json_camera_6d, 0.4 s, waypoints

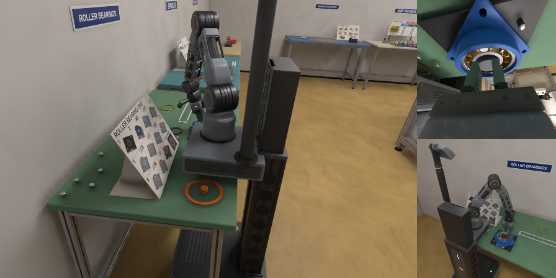R -36 -114 1417, 30 85 43, 10 -48 87, 24. Base. Camera 677, 5 -87 -49
{"arm": {"position": [-0.036, -0.114, 1.417], "rotation": [-0.949, 0.214, 0.230, 0.105, -0.475, 0.874], "gripper": 0.024}, "base": [0.000, 0.000, 0.000]}

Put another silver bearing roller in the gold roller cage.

{"arm": {"position": [-0.054, -0.238, 1.331], "rotation": [-0.941, 0.178, 0.289, 0.179, -0.463, 0.868], "gripper": 0.035}, "base": [0.000, 0.000, 0.000]}
